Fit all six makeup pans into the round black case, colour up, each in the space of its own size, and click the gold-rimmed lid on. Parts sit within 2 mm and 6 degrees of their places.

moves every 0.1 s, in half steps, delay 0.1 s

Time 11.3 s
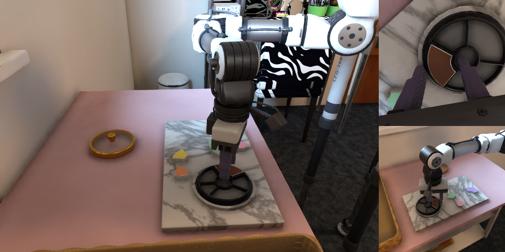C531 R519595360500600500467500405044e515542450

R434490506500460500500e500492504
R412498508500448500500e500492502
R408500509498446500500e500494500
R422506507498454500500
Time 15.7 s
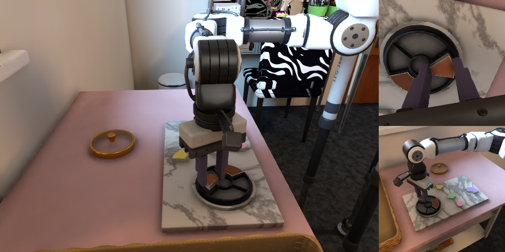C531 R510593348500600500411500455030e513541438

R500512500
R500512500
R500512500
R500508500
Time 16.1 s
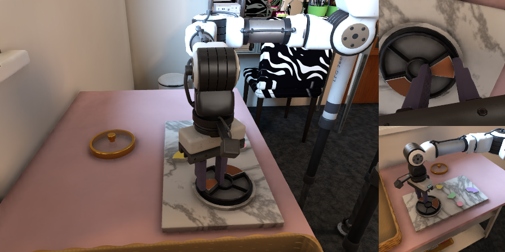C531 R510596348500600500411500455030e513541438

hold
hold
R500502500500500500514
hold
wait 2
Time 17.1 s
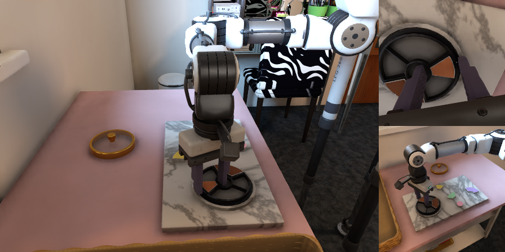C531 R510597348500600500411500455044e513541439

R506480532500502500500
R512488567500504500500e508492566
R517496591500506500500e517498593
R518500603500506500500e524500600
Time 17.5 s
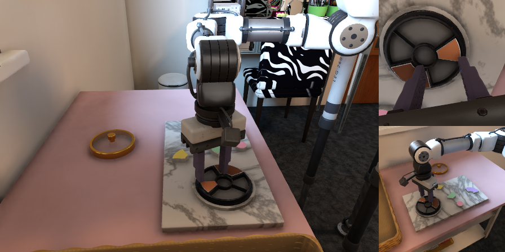C531 R511594355500600500410500456044e514540446

R518500603500506500500
R518500599502506500500
R513502579502506500500
R510512549
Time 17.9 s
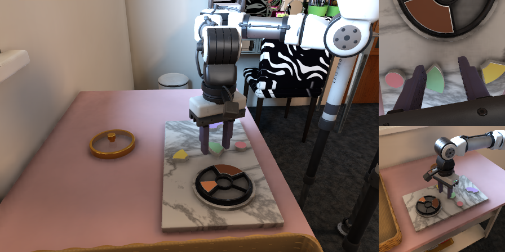C531 R515594379500600500408500461044e522542471

R505516524500502498500
hold
hold
hold
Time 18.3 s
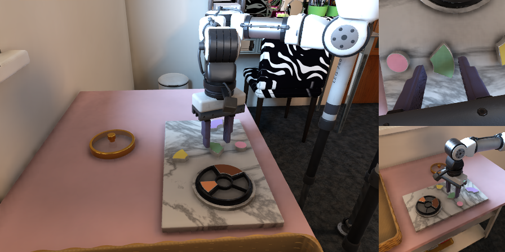C531 R516596384500600500407500463044e524543475

R500506500
R500512498
R500514498
R500512498
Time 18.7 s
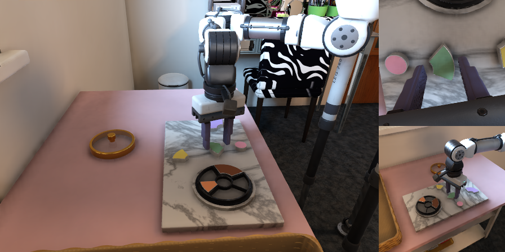C531 R516597384500600500407500463044e524544474

hold
R500502498
R500500500500500500484
hold
R500500500
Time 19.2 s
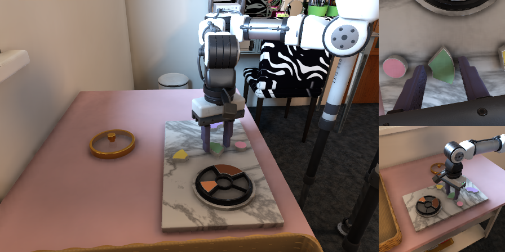C531 R516599384501600500407501463044e524545474

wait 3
R500500500500500500494
hold
hold
R500480500
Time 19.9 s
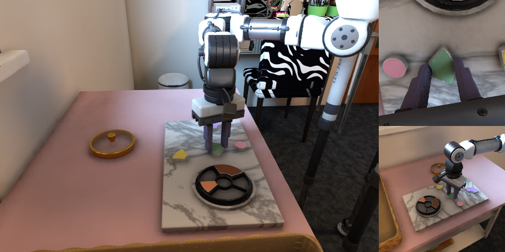C531 R516599384501600500407501463032e524545474

R498462496500506500500
R493464471500528500500
R487478443502554500500e471478443
R485492427502568500500
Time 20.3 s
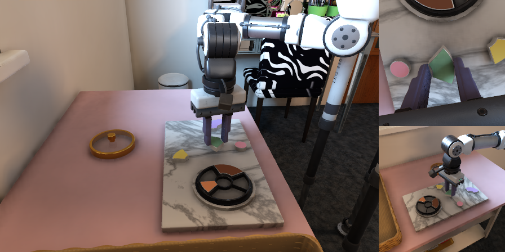C531 R515592379500600500403500477032e522542471

R483498421500574500500
R483502421500574500500
R483502427500570500500e480496430
R490502445500554500500e488494447
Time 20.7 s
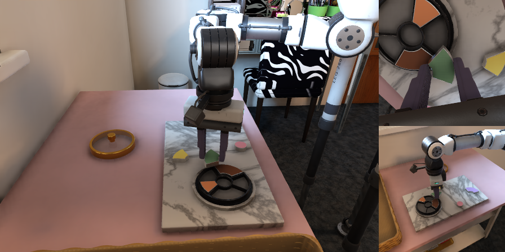C531 R511592362501600501405500531032e516540455

R494502464500536500500e494492468
R496502482498518500500e496500484
hold
hold
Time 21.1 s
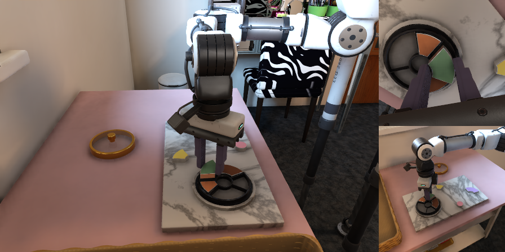C531 R510592356501600500415500552032e514539446

R500500500
R500500500
R500506500
R498512500
R498514500500498500500
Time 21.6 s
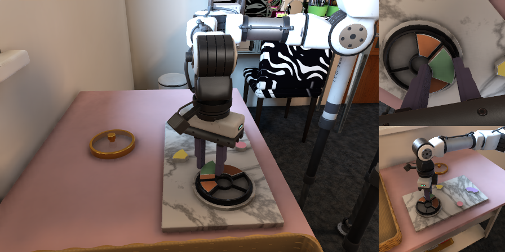C531 R510593356501600500414501552032e514540446

R500514500
R500514502
R500512502
R500506500
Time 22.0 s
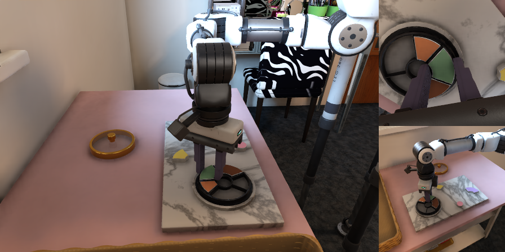C531 R510596356501600500414501551032e514542447

hold
hold
R500502500500500500512
hold
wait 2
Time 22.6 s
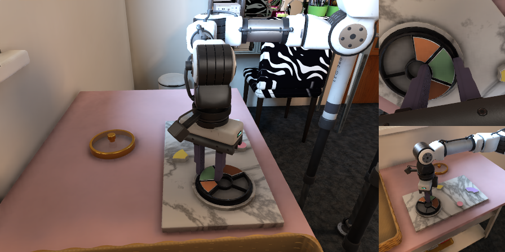C531 R510596356500600500414500551035e514542447

hold
hold
R501494506
R502482516500502500500
R505480542500506500500
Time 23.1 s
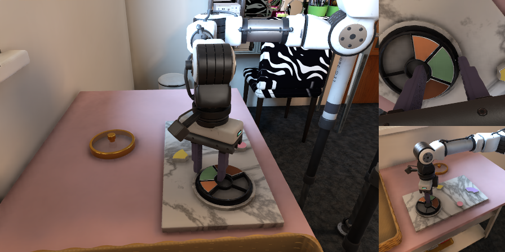C531 R510596357500600500414500551044e514542447

R511490579500508500500e517492579
R514498605500510500500e530494603
R516498617502512500500e541498612
R516498619502512500500e551502613
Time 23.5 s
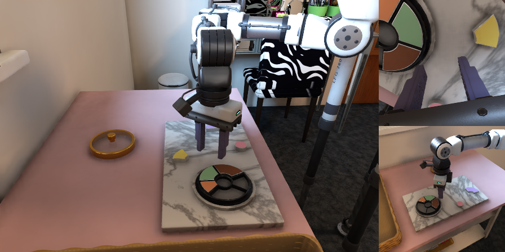C531 R513593378500600500418500558044e521540469

R516500617500512500500e564504613
R515500615500512500500
R515500613502512500500
R513506593502510500500
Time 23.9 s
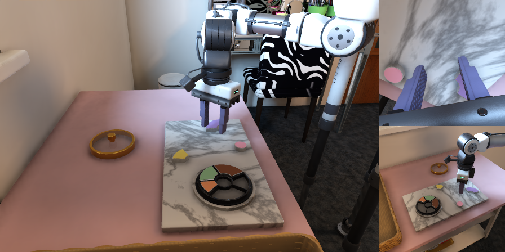C531 R516593403500600500424500565044e536542492

R509514561
R506516532
R501508510500502500500e509496507
R498502502500502500500
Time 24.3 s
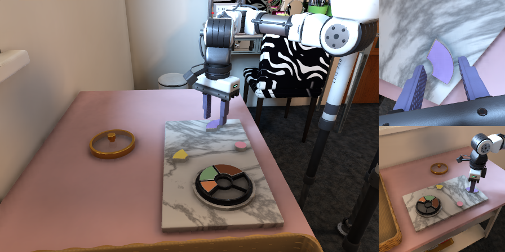C531 R517596412500600500426500567044e543543499

R500500500
hold
R500502498
R500508498
R500512498
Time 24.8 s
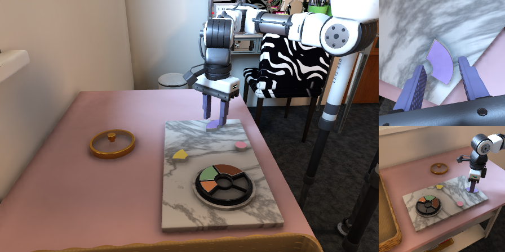C531 R517596412500600500426500567044e543543499

R500514500
R500510500
hold
hold
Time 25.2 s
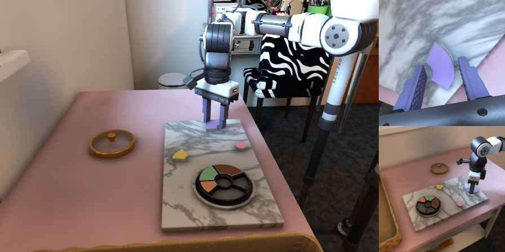C531 R517599412500600500426500567044e543544499

R500500500500500500484
hold
hold
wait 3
R500480500500500500493
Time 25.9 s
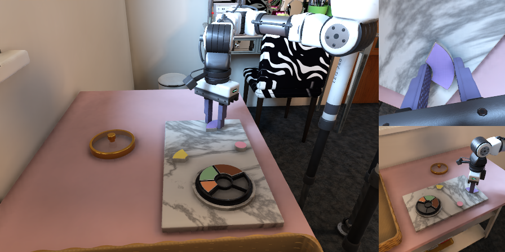C531 R517599412500600500426500567032e543544499

R500460496500496500500
R501464472500470500500
R502478445500442500500
R500490430500428500500e445488442
